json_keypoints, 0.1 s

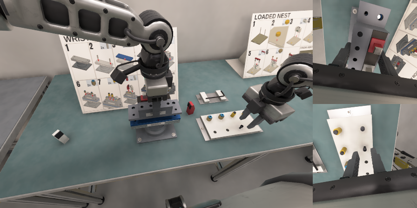R 280 -383 928, 0 0 -100, -100 -7 0, 27. L 369 -71 1002, 0 0 -100, 100 -7 0, 58. Base. Head -13 50. Camera 115 -18 1308, 63 -15 -76, -23 -97 0
{"right": {"points": [280.0, -382.6, 1048.5, 303.6, -381.3, 928.5, 256.7, -384.5, 928.4]}, "left": {"points": [369.1, -71.2, 1122.3, 408.2, -74.2, 1002.4, 330.4, -68.8, 1002.3]}, "base": [0.0, 0.0, 0.000], "head": [-0.231, 0.868]}

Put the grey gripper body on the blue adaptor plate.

{"right": {"points": [279.8, -382.5, 1048.5, 303.4, -381.2, 928.5, 256.5, -384.4, 928.5]}, "left": {"points": [369.2, -71.4, 1113.9, 403.3, -74.0, 993.9, 335.5, -69.3, 993.8]}, "base": [-0.1, 0.0, 0.000]}
